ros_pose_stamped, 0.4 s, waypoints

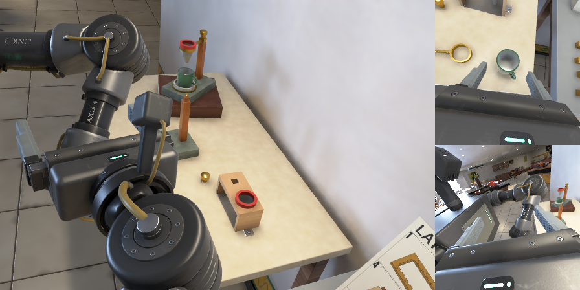R 338 -157 1314, -20 98 -7, 98 19 -5, 110. L 470 -2 889, 64 -4 -77, -7 -100 0, 85. Base. Camera 323 -519 1567, 36 71 -61, 92 -36 13
right_pose: {position: {x: 0.3376, y: -0.1565, z: 1.3143}, orientation: {x: -0.477, y: -0.554, z: -0.420, w: 0.537}}
right_gripper: {position: 0.1100}
left_pose: {position: {x: 0.4696, y: -0.0019, z: 0.8893}, orientation: {x: 0.939, y: -0.033, z: 0.341, w: 0.011}}
left_gripper: {position: 0.0850}
base: {forward: 0.0000, left: 0.0000, turn_left: 0.000}

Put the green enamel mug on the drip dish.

right_pose: {position: {x: 0.3387, y: -0.1551, z: 1.3141}, orientation: {x: -0.477, y: -0.554, z: -0.420, w: 0.537}}
left_pose: {position: {x: 0.5139, y: -0.0049, z: 0.8359}, orientation: {x: 0.940, y: -0.038, z: 0.340, w: 0.013}}
